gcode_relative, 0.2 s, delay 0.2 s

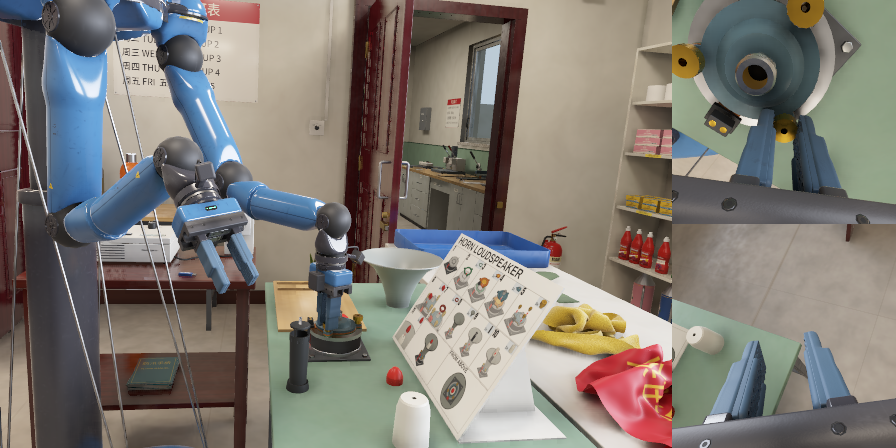R 431 -421 275, 57 -45 -69, -69 -71 -11, 35. L 527 -60 82, 0 0 -100, 68 -74 0, 19. Base. Camera 641 -1115 493, -10 98 -18, 99 11 5

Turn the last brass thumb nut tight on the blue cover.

T1 G91 G1 X0.1 Y2.2 Z0.6 A0.0 B0.0 C0.0 S40.3
T2 G91 G1 X-0.1 Y0.2 Z1.5 A0.0 B0.0 C0.0 S31.5
